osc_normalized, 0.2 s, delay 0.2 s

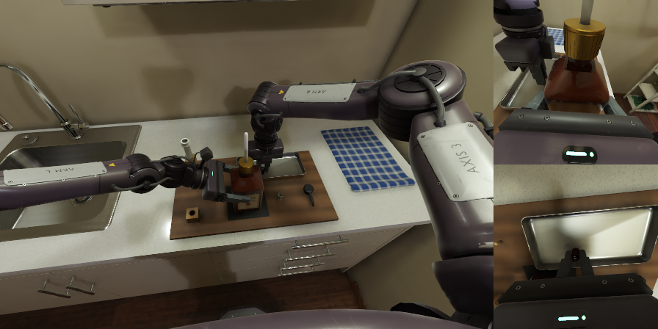R 577 -121 49, 0 0 -100, 0 -100 0, 15. L 479 -43 103, 0 -89 -45, -100 0 0, 88. Base. Camera 135 -9 610, 64 -8 -76, -12 -99 0

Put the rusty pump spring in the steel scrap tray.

[0.000, 0.000, 0.000, 0.000, 0.000, 0.000, 0.49, 0.000, 0.000, 0.000, 0.000, 0.000, 0.000, -0.38, 0.000, 0.000, 0.000]
